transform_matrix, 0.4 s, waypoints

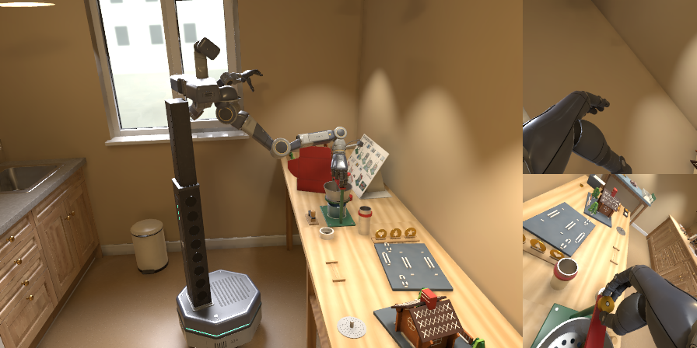R 520 -527 226, 1 0 -100, -53 -85 0, 21, tips 13 28 124, 24 64 125, 6 64 125, -10 41 57, -21 40 52. L 520 420 600, 73 22 -64, -62 -19 -76, 96, tips 15 12 123, 21 -106 124, 4 -106 125, -13 -107 122, -28 -104 102. Base. Camera -513 -1873 942, 38 85 -37, 90 -43 -4
right matrix: 0.845 -0.534 0.010 0.520 -0.534 -0.845 -0.003 -0.527 0.010 -0.003 -1.000 0.226; gripper: 0.021; thumb: 0.013 0.028 0.124; index: 0.024 0.064 0.125; middle: 0.006 0.064 0.125; ring: -0.010 0.041 0.057; little: -0.021 0.040 0.052
left matrix: 0.291 -0.617 0.731 0.520 -0.957 -0.186 0.224 0.420 -0.003 -0.765 -0.644 0.600; gripper: 0.096; thumb: 0.015 0.012 0.123; index: 0.021 -0.106 0.124; middle: 0.004 -0.106 0.125; ring: -0.013 -0.107 0.122; little: -0.028 -0.104 0.102
base: 0.000 0.000 0.000

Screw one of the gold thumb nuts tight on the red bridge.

right matrix: 0.811 -0.585 0.007 0.522 -0.585 -0.811 0.005 -0.527 0.003 -0.008 -1.000 0.227; gripper: 0.006; thumb: 0.018 0.049 0.117; index: 0.022 0.054 0.122; middle: 0.006 0.053 0.121; ring: -0.010 0.042 0.057; little: -0.021 0.041 0.051
left matrix: 0.285 -0.621 0.730 0.521 -0.959 -0.184 0.218 0.419 -0.001 -0.762 -0.648 0.600
